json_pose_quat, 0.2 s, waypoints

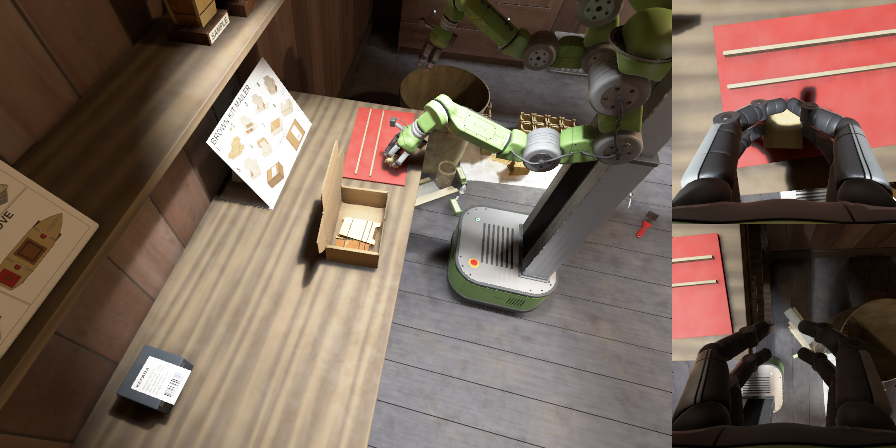R 539 -247 150, 34 0 -94, 0 -100 0, 32, tips 18 -24 146, 18 24 147, -18 24 146, -18 -24 147. L 581 162 49, 50 -5 -86, -10 -100 0, 0, tips 19 10 142, 18 -5 141, -18 -30 146, -18 30 146. Base. Camera 486 1098 996, 17 -54 -83, -96 -27 -3
{"right": {"position": [0.539, -0.247, 0.150], "rotation": [0.000, 0.985, 0.000, 0.174], "gripper": 0.032, "thumb": [0.018, -0.024, 0.146], "index": [0.018, 0.024, 0.147], "middle": [-0.018, 0.024, 0.146], "ring": [-0.018, -0.024, 0.147]}, "left": {"position": [0.581, 0.162, 0.049], "rotation": [0.012, 0.964, -0.047, 0.260], "gripper": 0.000, "thumb": [0.019, 0.010, 0.142], "index": [0.018, -0.005, 0.141], "middle": [-0.018, -0.030, 0.146], "ring": [-0.018, 0.030, 0.146]}, "base": [0.000, 0.000, 0.000]}

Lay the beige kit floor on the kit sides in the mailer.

{"right": {"ring": [-0.018, -0.024, 0.146]}, "left": {"position": [0.580, 0.162, 0.079], "thumb": [0.019, 0.009, 0.142], "index": [0.018, -0.004, 0.141], "middle": [-0.018, -0.008, 0.141], "ring": [-0.018, 0.009, 0.141]}}
